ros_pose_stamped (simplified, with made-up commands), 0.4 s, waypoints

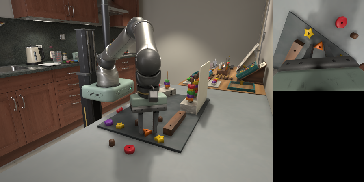R 539 -423 27, 0 0 -100, -77 -64 0, 36. Base. Camera 761 -892 314, -47 84 -28, 87 49 -2
pose: {position: {x: 0.5387, y: -0.4234, z: 0.0271}, orientation: {x: -0.904, y: 0.427, z: 0.001, w: 0.000}}
gripper: {position: 0.0361}
base: {forward: 0.0000, left: 0.0000, turn_left: 0.000}

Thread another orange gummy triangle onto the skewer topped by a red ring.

pose: {position: {x: 0.5384, y: -0.4233, z: 0.0246}, orientation: {x: -0.904, y: 0.427, z: -0.002, w: 0.000}}
gripper: {position: 0.0296}
